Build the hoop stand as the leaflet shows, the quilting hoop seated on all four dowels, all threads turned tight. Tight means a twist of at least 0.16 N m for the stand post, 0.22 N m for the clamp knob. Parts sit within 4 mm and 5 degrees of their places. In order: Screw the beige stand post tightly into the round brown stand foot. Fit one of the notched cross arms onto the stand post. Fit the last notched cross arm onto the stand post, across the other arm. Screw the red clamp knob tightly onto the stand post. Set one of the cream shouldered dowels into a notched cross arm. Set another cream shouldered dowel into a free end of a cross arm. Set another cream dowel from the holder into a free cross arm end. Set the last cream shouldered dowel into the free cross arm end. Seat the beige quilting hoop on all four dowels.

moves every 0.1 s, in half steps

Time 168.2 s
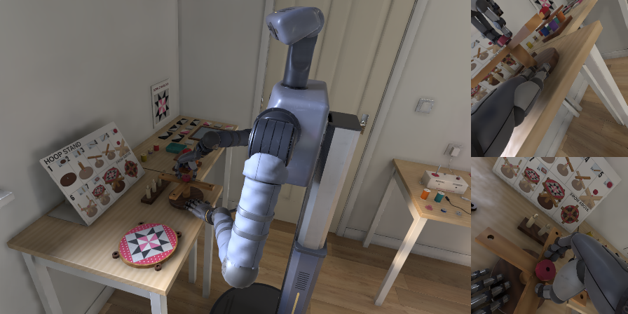C528 R458669505500600501401500517051t515513624i524579626m506579625r490542559l478541554e539635555 L480707477481595526554532422030t556396574i527356596m504346601r482355597l460376584e514647369

R500500500500392500500i500502500l500499504 Li500502502
R500500500499394498500r500501503 Lm497515514
R498500501497396499500r500500502l500500502 Li500502503
R496500502498404501500r500500502e465426546 Lr501502502
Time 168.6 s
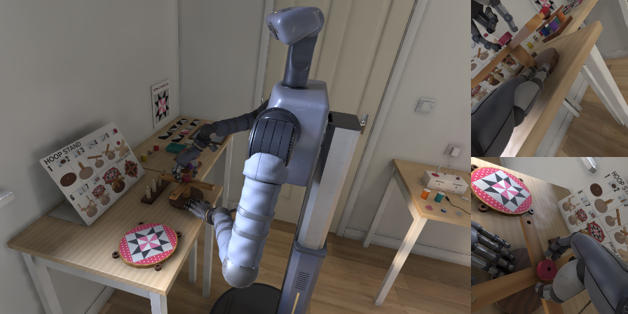C528 R459669505501600501413501451052t515514624i524580626m506580625r490541563l478540557e538618570 L481707477481595526554532422030t556396574i527356596m504346601r482355597l460376584e514647369

R496500502498410501500r500499503l500500502e451428532
R496500502500412500500r500499501e442440517
R496500502499412498500r500499501l501500501 Lr500502503
R497502499499410498500
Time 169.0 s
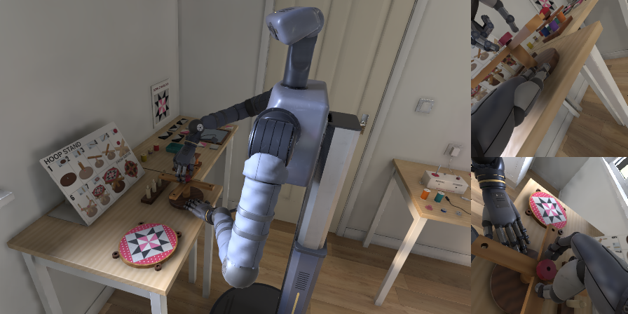C528 R459669505500600501467501406052t515514624i524580626m506580625r490540566l479540559e528607574 L480707477481595526554532422030t556396574i527356597m504347602r482355598l460376584e514647369

R497502499499402498500 Lr500501502
R497500499500396500500
R497500499500392500500 Lr500501501
R500500500499392498500l500499500e417492445 Lr500501501
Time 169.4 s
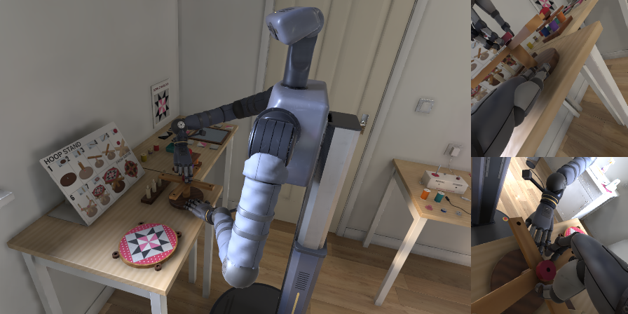C528 R459669505499600500541500409052t515514624i524580626m506580625r490540566l479540559e513608566 L480707477481595526554532422030t556396574i527357597m504347602r482355598l460376584e514647369

R500502500501392497500
R498500501502394499500t500504500i500496500m500496500
R498502501502412499500t500505500i500495500m500495500 Lr500501500
R499502503502434499500t500505500i500495500 Li499502501m498515513
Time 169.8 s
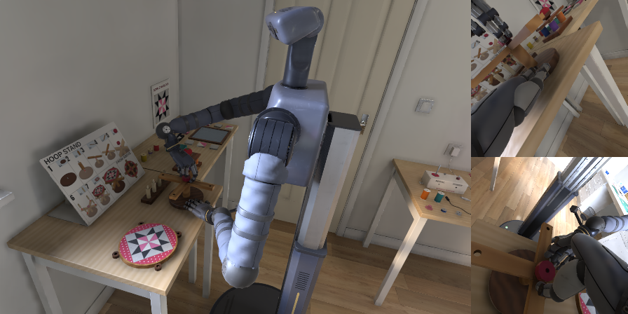C528 R459669505500600499590500456044t515517624i524576626m506576625r490540566l479539559e499605555 L480707477481595526554532422030t556396574i527357597m504347602r482355597l460376584e514647369

R499502503502458499500t500504500i500494500m500496500 Lr500501501
R499500503500478500500t500504500i500494500m500496500 Lr500502502
Ri500494500m500496500 Lm498515514r500501502
R498502501502502499500t500504500i500494500m500496500e499494503 Li500501501
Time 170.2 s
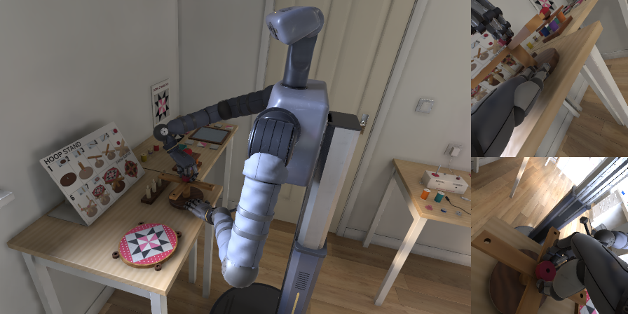C528 R459669505500600499595500469035t515520624i524569626m506572625r490540566l479539559e496605552 L480707477481595526554532422029t556396574i526357596m504347601r482355597l460376584e514647369

R498502501502506499500t500499500i500494500m500496500 Li500500501
R498500501500512500500i500499500m500496501 Lm498516515
R498500501500528500500m500496500 Li500501502r500501501
R497502499500548500500t500501500i499497499m500499500 Li500502503m498515515
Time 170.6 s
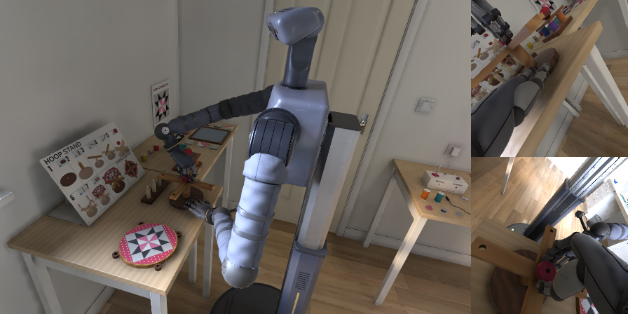C528 R459669505500600500589500455034t515519624i524567626m506568626r490540566l479539559e497605553 L480707477481595526554532422030t556396574i526356597m504346602r482355597l460376584e514647369

R497502499500572500500t501512498i499492498m500495498r500501499l500501499
R496502502500588500500t502521496i498488497m500492497r500500497l501500497e555508550
R499502503498594501500t503522495i498488497m500492497l501500497 Lm498515514
R499502503498596501500t504524494i498487496m499491496r500500497l501500497 Li500503503m498514514
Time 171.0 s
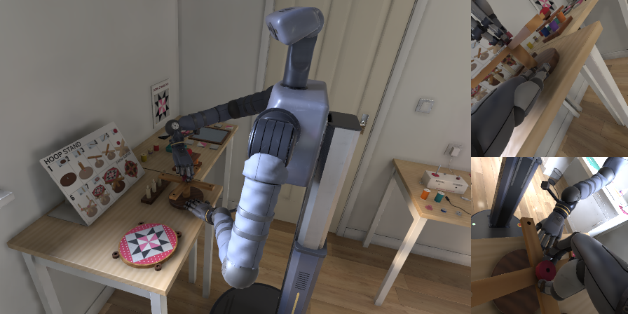C528 R459669505500600500546500411029t513522624i524565626m506566625r490540563l479539557e508607562 L480707477481595526554532422030t556396574i527356597m504346602r482355597l460376584e514647369

R498502501500596500500t505527492i498485495m499489495r500500497l500500498
R498502501500596500500t505529491i498483495m499488495r500500497l500500498e571494548 Li500502502m498515514
R499500503500596500500t506530490i498483494m500488495r500500497l500500498 Li500502501m498517515
R499500503498596501500r500500497l500501498
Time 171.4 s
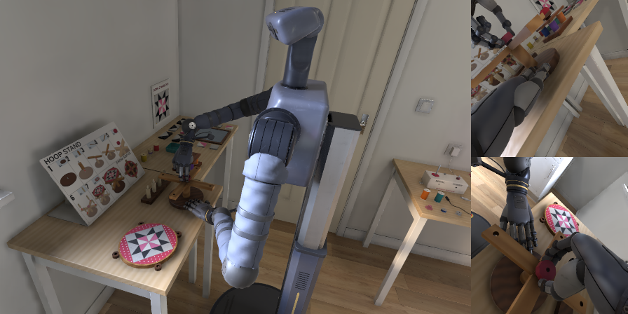C528 R458669505501600501477501403028t513523624i525566626m506566625r491540560l479539554e522606572 L480707477481595527554532422029t556396574i527357597m504347602r482355598l460376584e514647369

R500500500498594501500i497482494l500501498e567518519 Lm498515513r500501501
R500500500501594502500e575556496 Li500503503
R501500502501594502500r499501498l500501498e567570479
R501500502500592500500 Li500502503
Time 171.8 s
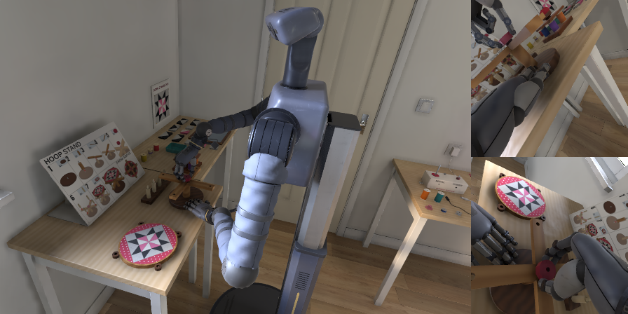C528 R458669505500600500421500439028t513523624i525566626m506567625r490540557l478541552e536615572 L480707477481595527554532422029t556396574i527358597m504347602r482355598l460376584e514647369

R498500501500580500500
R498500501501566502500t508528491m499486495r500502499l500501500
R499498503501540502500 Li500501502
Li500501501
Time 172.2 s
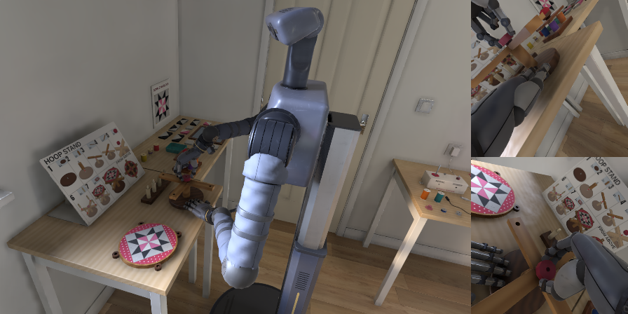C528 R458669505499600499404499473028t512523624i525566626m506567625r490542556l478542551e541623567 L480707477481595526554532422029t556396574i527357597m504347602r482355598l460376584e514647369

R498500501502504499500
Rt510529490i496481493m500486494r500501500 Li500501501
hold
hold
R498500501500506500500
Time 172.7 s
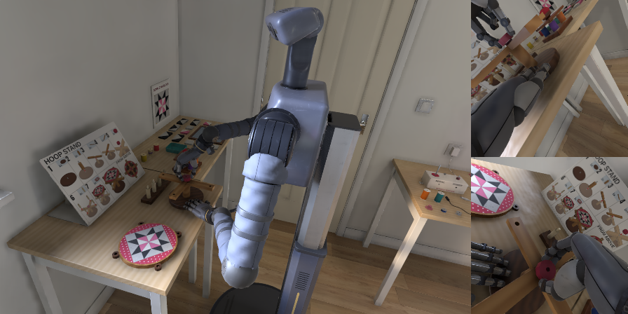C528 R458669505500600500404500474028t513523624i525565626m506567625r490543556l478542551e541624567 L480707477481595526554532422030t556396574i527356597m504347602r482355597l460376584e514647369

R498500501500512500500
R500500500500514500500 Lm498514514
R499500503500514500500t511530490
R499500503499510498500
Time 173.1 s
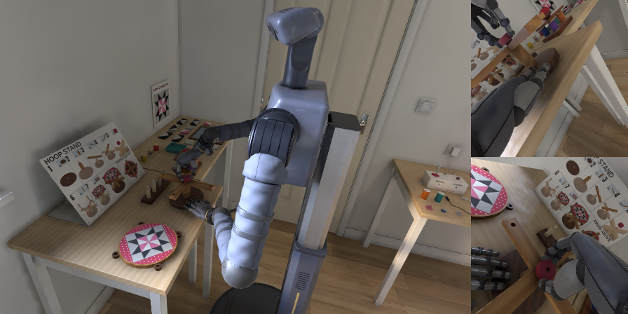C528 R458669505499600500402499482028t513523624i526565626m506567625r490543556l478542551e541626565 L480707477481595526554532422030t556396574i527356597m504346602r482355597l460376584e514647369

Lr500501501
R498500501502502499500 Lm498514513
hold
R500500500500502500500
Rt512530490i495480493 Lm498515514
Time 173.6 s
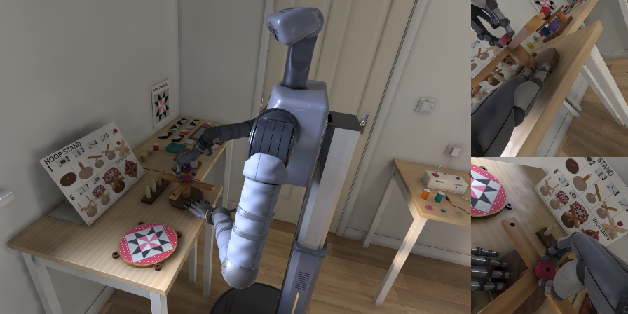C528 R458669505500600500401500483028t513523624i525565626m506567625r490543556l478542551e541626565 L480707477481595526554532422030t556396574i527356597m504346602r482355597l460376584e514647369

R499500503500508500500
R499500503500512500500 Li500502502
R500500500500516500500
R500500500500516500500
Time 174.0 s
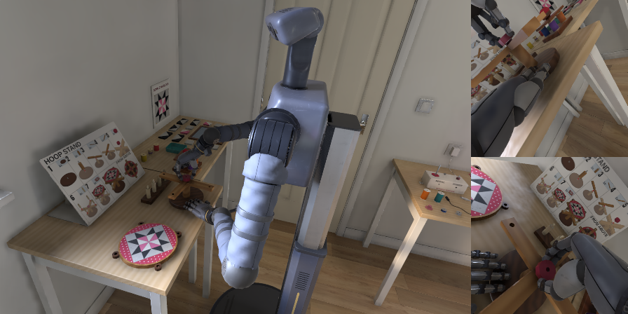C528 R458669505499600500401499488029t515523624i524566626m506567625r490543556l478542551e541627564 L480707477481595526554532422030t556396574i527357597m505346602r482355597l460376584e514647369

R499500503
Rt503527491i497481493 Lr499501501
hold
hold
R500500504502508499500t501515496i498489497m500492497
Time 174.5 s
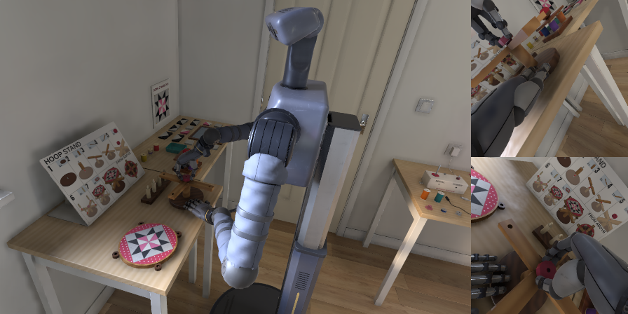C528 R458669505499600500400499494027t520524624i524565626m506567625r490543556l478542551e541628563 L480707477481595526554532422030t556396574i527357597m505346602r482355597l460376584e514647369

R500500504502512499500t500501500i500499500m500499500
R500500504500504500500t501499500i500501500m500501500
R500500504500490500500t501498500i500503500m500502500 Lm497516514
R500500504500470500500t501497500i499503500m500503500
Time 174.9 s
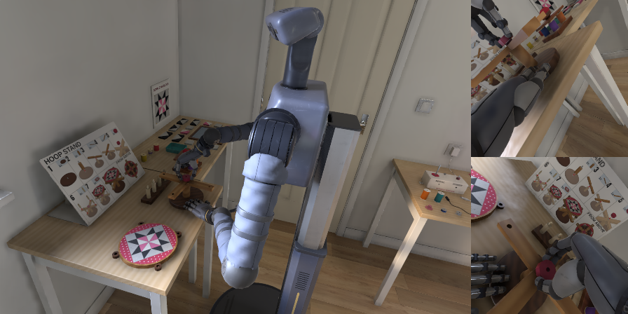C528 R458669505499600500400499492032t520522624i524569626m506570625r490543556l478542551e541629562 L480707477481595526554532422029t556396574i527357597m504347602r482355597l460376584e514647369

R499502503499452498500t499493500i499509500m500506500r500499502l500499501 Lr500501502
R498502501499438498500t497491500i499514499m500511500l501498503
R497502499500428500500t496494500i500511499m500508500r500498506l501497504 Lr501501501
R497500499500424500500i500504499r500499504l501499505 Lr501502502
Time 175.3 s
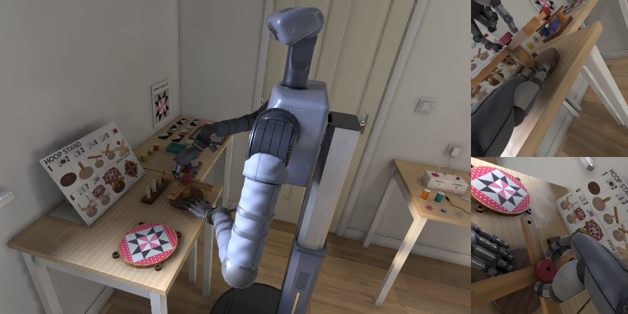C528 R459670505500600501415500448052t517514624i523582625m506580625r490541561l479539555e539620570 L480707477481595526554532422029t556396574i527357597m504347602r482355598l460376584e514647369

R498500501500424500500t498507500i500495500m501495500r500499507l500499506
R498498501498432501500t499507500i500495500l500500504 Lr501501501
R498500501498442501500i500495500m500495500
R497500499498460501500t499504500i500495500m500495500 Lm498515514
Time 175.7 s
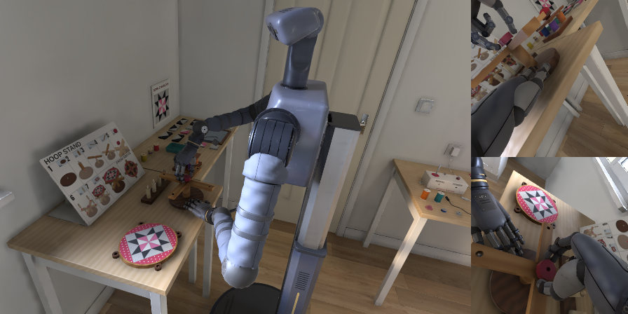C528 R459669505499600500447500415039t516521624i523576625m506574625r490540566l479539560e533613573 L480707477481595526554532422029t556396574i527357597m504347602r482355598l460376584e514647369

R497500499499476498500m500495500
R498500501499492498500t500498500i500496500m500495500
R497500499500502500500t500498500i500495500m500495500 Lr500501501
R498502501500508500500m500497500
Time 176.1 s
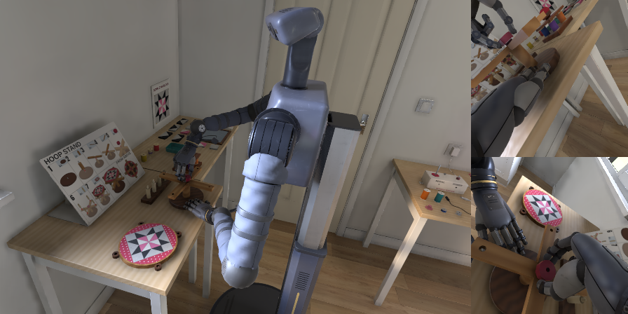C528 R458669505500600500452500413035t515519624i523570625m506569626r490540566l479539560e532612573 L480707477481595526554532422029t556396574i527357597m504347602r483355597l460376584e514647369

R498502501500512500500i500495500m500500499
R499502503500528500500i500495500
R499502503500548500500i500498500
R500502500502570499500t501511498i500496499m500494499r500500499l500500499e539538485
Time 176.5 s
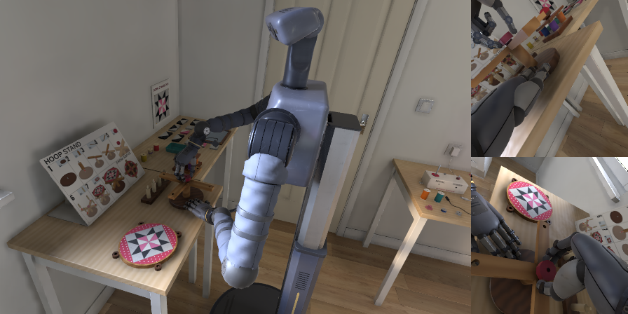C528 R459669505500600500431500428034t515520624i524567626m507569625r490540566l479539560e535613573 L480707477481595526554532422029t556396574i527357597m504347602r482355597l460376584e514647369

R498502501502584499500t501520495i499492497m499490497r500500497l501500497 Li500501502
R497500503500580500500t502526492i498488496m499486495 Lm498515515
R496498506499564503500t504526492i498487496m499484494r500500497l501501497
R495498509501538502500t508527492m499482493r500500497l501500497 Li500501501r500501501
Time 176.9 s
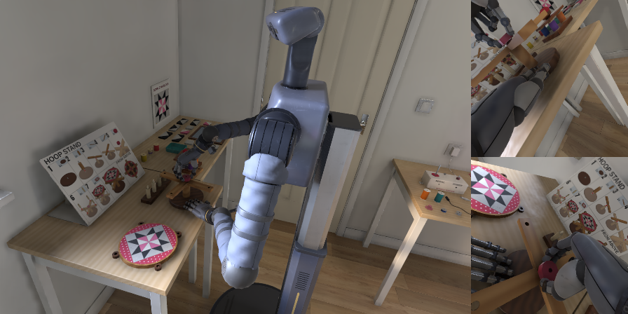C528 R459669504500600499404499471027t510525623i524564625m507570625r490540562l479540556e541624567 L480707477482595526554532422030t556396574i527356597m505346602r483355597l460376584e514647369

Rr500500497l500500498 Li500502502m498514514
R495498509t510527491m498481493r500500497l500500498 Li500501502
Rr500500497l500500498 Li500501501
Rt507520494i498491497m499486495r500500498 Lm497515514
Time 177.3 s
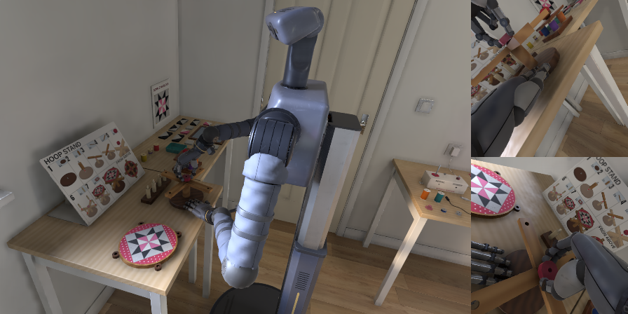C528 R459669504500600500404500473027t512525623i524565625m506570625r491540559l479539554e542625566 L480707477482595526554532422030t556396574i527356597m505346602r483355597l460376584e514647369

R495500509500508500500t502507499i499497499m500495499r500500501l500500501
R495500509500512500500t499499500i500501500m501501500 Lm497515514
R496500506502504499500t500498500i500502500m500502500 Lm497514513
R496500506502490499500t500497500i500503500m500503500
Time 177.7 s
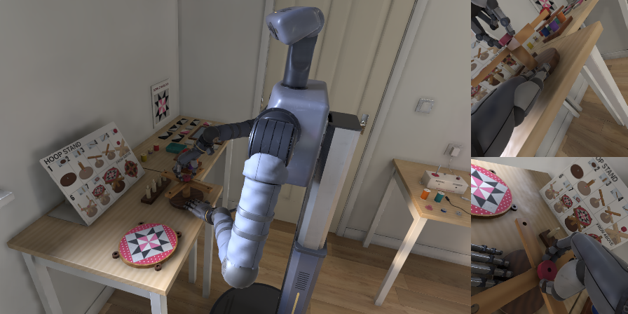C528 R459669504500600500403500476033t511523624i525568625m508572626r491540560l479539554e542626565 L480707477482595526554532422029t556396574i527357598m504347602r482355597l460376584e514647369

R496500506502470499500t500496500i500503500m500503500
R497502503500450500500t502491500i499512500m499509499r500500502l500500502 Li501500499m498515513
R498502501500432500500t503493501i499513500m499506500r500501503l500500504 Li501500499
R498502501500422500500t504506501i499497500m499494500r499500505l500500505 Li501500499
